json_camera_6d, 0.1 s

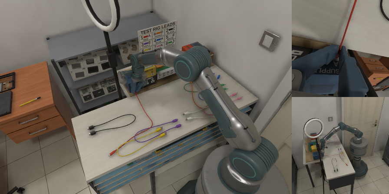R -76 -38 1168, -16 64 75, -89 24 -40, 7. Base. Camera 873, -6 -68 -73
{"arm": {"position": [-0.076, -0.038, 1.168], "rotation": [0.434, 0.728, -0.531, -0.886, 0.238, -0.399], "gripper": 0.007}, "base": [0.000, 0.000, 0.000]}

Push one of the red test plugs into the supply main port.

{"arm": {"position": [-0.078, -0.040, 1.169], "rotation": [0.435, 0.730, -0.527, -0.885, 0.238, -0.400], "gripper": 0.005}, "base": [0.000, 0.000, 0.000]}
